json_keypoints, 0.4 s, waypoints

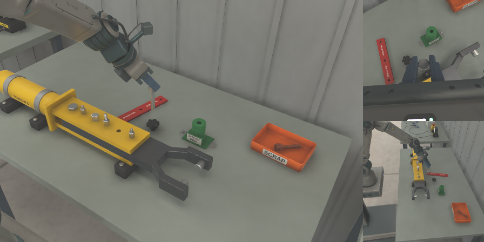R 601 -45 242, 52 -27 -81, -46 -89 0, 21. Base. Camera -62 -509 764, 68 38 -63, 51 -86 3
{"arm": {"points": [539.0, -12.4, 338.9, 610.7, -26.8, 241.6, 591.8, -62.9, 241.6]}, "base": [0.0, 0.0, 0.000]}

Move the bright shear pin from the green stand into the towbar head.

{"arm": {"points": [462.9, 44.4, 319.0, 531.7, 28.0, 221.6, 524.4, 9.4, 221.6]}}
